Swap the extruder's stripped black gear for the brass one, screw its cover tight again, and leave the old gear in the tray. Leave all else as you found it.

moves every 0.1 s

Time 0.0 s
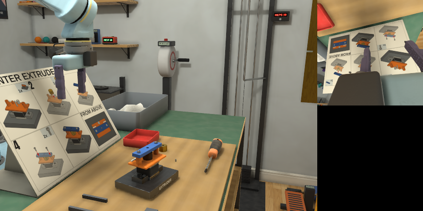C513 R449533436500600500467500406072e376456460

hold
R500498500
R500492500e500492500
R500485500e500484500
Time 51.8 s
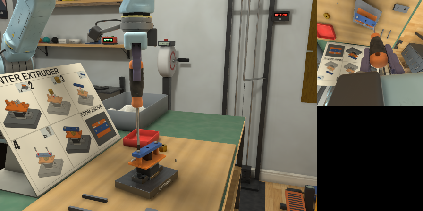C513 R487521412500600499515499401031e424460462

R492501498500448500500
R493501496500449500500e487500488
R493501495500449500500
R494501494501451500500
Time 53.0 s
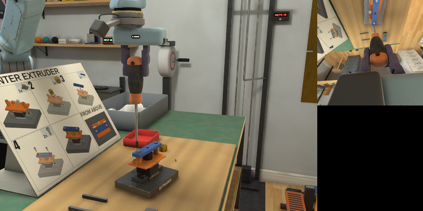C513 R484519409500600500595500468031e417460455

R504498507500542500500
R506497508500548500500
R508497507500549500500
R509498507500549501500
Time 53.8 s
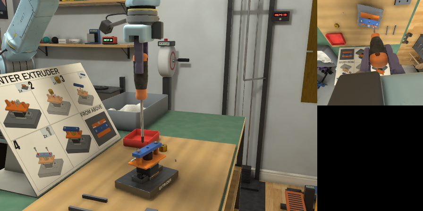C513 R491517415500600500474500403031e426460464

R512499505500551501500
R512499504500552501500
R511500503500552501500
R510501502500552501500
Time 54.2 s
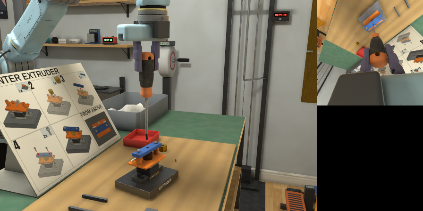C513 R496517417499600500413499451031e432463467

R508501502500552500500
R507501501500552500500
R505500501500551500500
R504502501500552501500
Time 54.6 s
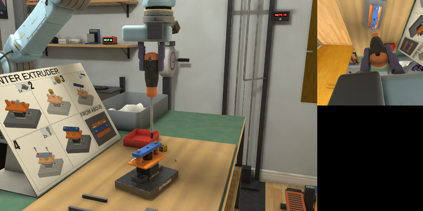C513 R499517417499600500404499528031e437466470

R501502501501551501500e504503503
R500502501500552500500
R498502501500551500500
R497502503500550500500
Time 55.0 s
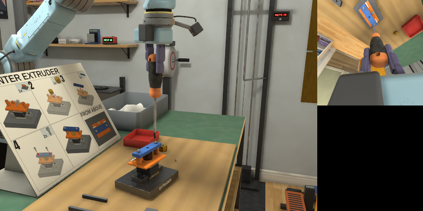C513 R499518418500600501453499589031e439466473

R496502502500552501500
R495502503500551501500
R495503503500551500500
R495502502500539500500
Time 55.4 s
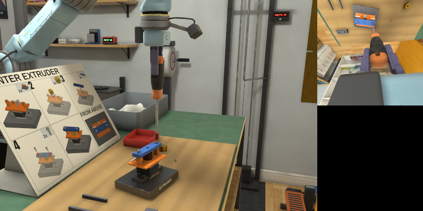C513 R497519419500600500529500596031e441465478

R497501501500518500500
R499500500500504500500
hold
R500500500
hold
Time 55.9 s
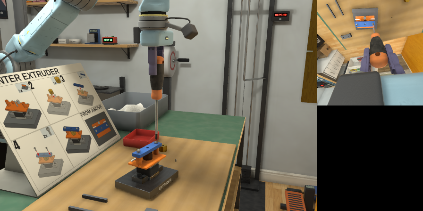C513 R496519419500600500537500593031e441465479

R499501499
R499503498
R499507499
R501507500500488500500
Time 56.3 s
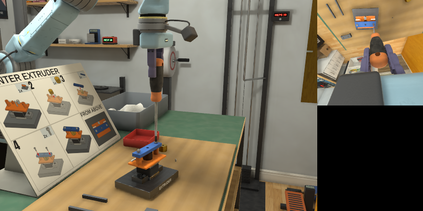C513 R496521419500600500537500593031e441465479

R505503499500465500500
R507503499501449500500
R507503500501447500500
R506503502500445499500
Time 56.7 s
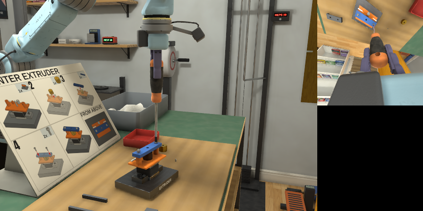C513 R498521419500600500473500596031e440466475

R506503503500445500500
R506503504500445500500
R504503505500444500500
R503502506500443500500
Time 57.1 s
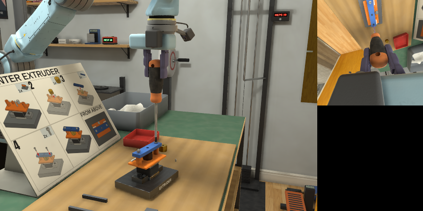C513 R501521421500600501410500543031e438466472

R501502507500444500500
R500501507499444500500
R498501507499445500500
R497501506500444500500
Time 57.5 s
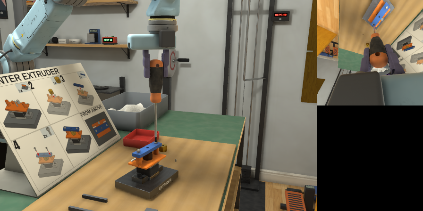C513 R501521424500600500405500470031e435463471

R495501505500445500500
R494501505499445500500
R493501504499445500500e486492492
R492501502500447500500
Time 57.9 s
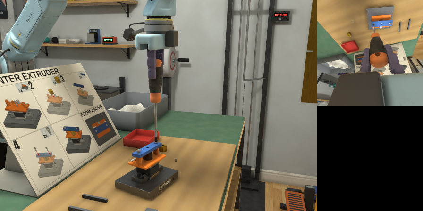C513 R499521427500600500469500405031e430460469

R491501499500447500500
R492501498500447500500
R492501497500447500500
R493501496500448500500
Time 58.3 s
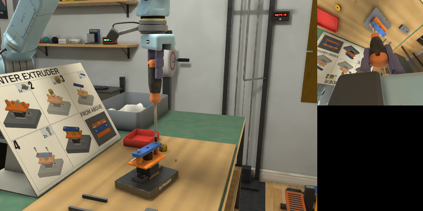C513 R496521426500600500548500412031e424458465

R493501495499449500500
R495501494499451500500
R495501493500451501500
R497498494500465501500
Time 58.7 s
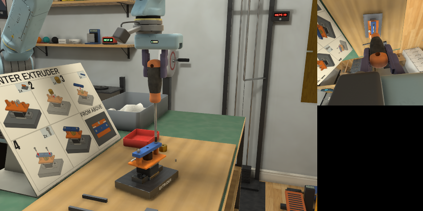C513 R494521424501600500596499471031e421458461

R498494497500485501500
R499492501499510501500
R502495505499533501500
R504498507500546500500
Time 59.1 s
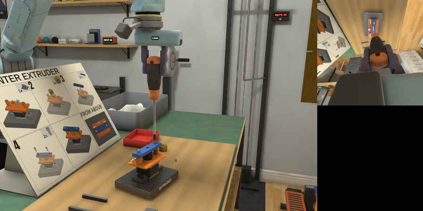C513 R493519424500600500592500461031e422458462

R505500506500550500500
R506500505500551500500
R507500504500551500500
R507500503500552501500
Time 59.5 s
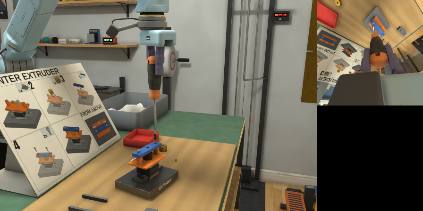C513 R496519426500600500538500407031e425457467

R507500501500552501500e510505505
R508500500500553501500
R507500497500553500500
R508500497500555500500
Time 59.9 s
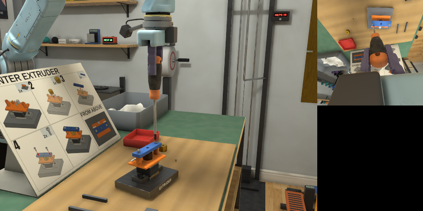C513 R499519426500600500459500409031e430460469

R506500495500554501500
R505500494500555501500
R504500493500556500500
R502500492500556500500
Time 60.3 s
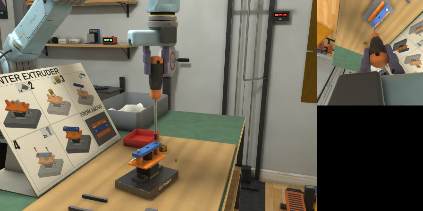C513 R501519424500600500405500470031e435463471

R499500492500556501500
R498500492500556501500
R497500493500554500500
R496501494500554500500
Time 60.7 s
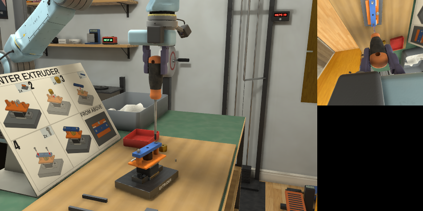C513 R501519420500600500414499552031e438466472

R495501495500554501500
R493500496500553501500
R492499498500552500500
R492499499500553500500
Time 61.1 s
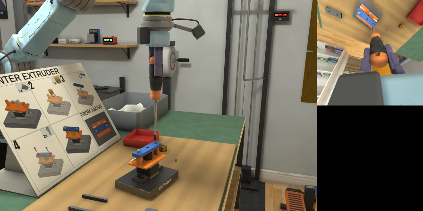C513 R498519418500600500481499598031e440466475

R493500501500552500500
R495501501500540500500
R497499501500519500500
hold
